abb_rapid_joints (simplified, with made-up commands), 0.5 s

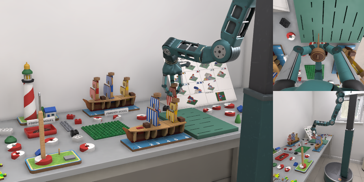R joints -30 11 84 -36 -71 -128, 467 136 907, 1 -10 -100, -94 33 -5, 5, tips 0 -9 151, 7 4 151, -13 8 152. Torso joints 836. Base. Camera -1066 794 1342, 92 -29 -25, -29 -96 1
MoveAbsJ [-29.9,11.4,84.3,-36.0,-71.4,-128.3], v10, fine, tool0;
g_MoveTo 5.3;
Set_thumb [0.0,-9.5,150.9];
Set_index [6.9,4.0,151.0];
Set_middle [-13.3,7.7,151.8];
Set_torso [835.6];
Set_base [0.0,0.0,0.0];

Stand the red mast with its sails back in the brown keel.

MoveAbsJ [-45.7,13.2,90.0,-37.0,-85.9,-118.8], v300, fine, tool0;
g_MoveTo 22.9;
Set_thumb [0.0,12.6,135.9];
Set_index [-22.1,-12.0,125.9];
Set_middle [19.8,-10.4,125.8];
Set_base [-0.1,0.0,0.0];
